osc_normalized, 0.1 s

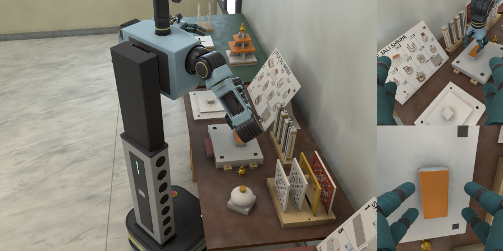R 304 -215 96, 14 -10 -99, 76 -63 17, 58, tips 19 -37 131, 19 37 131, -19 36 131, -19 -37 131. L 387 155 387, 18 -90 -40, -96 -7 -27, 112, tips 19 66 131, 19 -66 131, -19 -66 131, -19 66 131. Base. Camera -849 -1068 1198, 54 57 -62, 71 -71 -3

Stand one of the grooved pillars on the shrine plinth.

[0.000, 0.000, 0.000, 0.000, 0.000, 0.000, -0.04, 0.000, 0.000, 0.000, 0.000, 0.000, 0.000, 0.000, 0.000, 0.000, 0.000, 0.000, 0.000, 0.000, 0.000, 0.000, 0.000, 0.000, 0.000, -1.00, 0.000, 0.000, 0.000, 0.000, 0.000, 0.000, 0.000, 0.000, 0.000, 0.000, 0.000, 0.000, -0.001, 0.000, -0.003]
